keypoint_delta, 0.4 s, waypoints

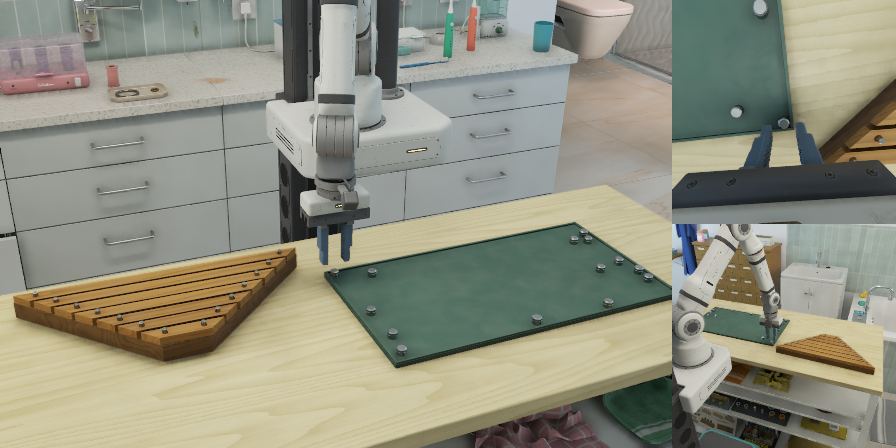R 1 696 1265, -1 100 0, -94 -1 -35, 29. Base. Camera 746, 0 45 89, 100 -1 0

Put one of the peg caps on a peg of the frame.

R499526498496500500505500503
